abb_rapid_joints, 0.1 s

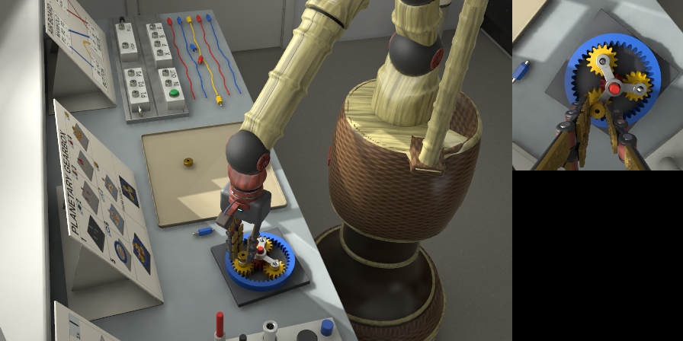R joints -56 20 36 78 0 45 166, 374 515 76, 0 1 -100, -94 34 0, 22. Torso joints 141. Base. Camera 265 1357 1085, 8 -73 -67, -99 -14 4
MoveAbsJ [-56.2,19.8,35.7,78.5,0.1,45.1,165.8], vmax, fine, tool0;
g_MoveTo 21.6;
Set_torso [140.6];
Set_base [0.0,0.0,0.0];

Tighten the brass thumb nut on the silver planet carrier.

MoveAbsJ [-56.2,19.9,35.7,78.5,0.0,45.3,166.3], vmax, fine, tool0;
g_MoveTo 36.6;
Set_base [-0.1,-0.2,0.0];
